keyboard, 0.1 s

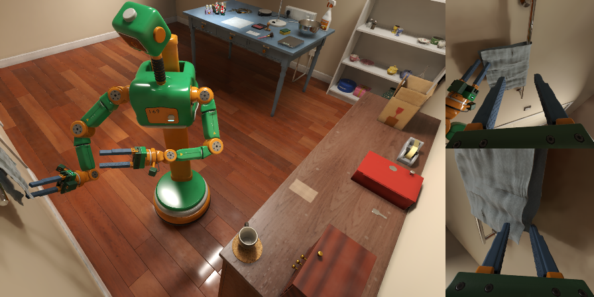R -616 678 423, -33 -60 -73, -41 78 -47, 35. L -383 602 503, -88 -31 -36, 29 -95 11, 51. Camera 1554, 3 72 69, 100 -5 0

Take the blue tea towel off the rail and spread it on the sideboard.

R> a1 r5 s1
